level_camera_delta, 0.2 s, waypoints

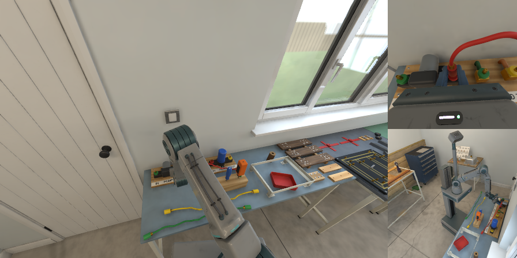R -116 756 601, -21 54 82, 97 0 25, 21. Base. Camera 845, 0 59 81, 100 0 0

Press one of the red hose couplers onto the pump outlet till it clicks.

R499518502500499500480 B500500500
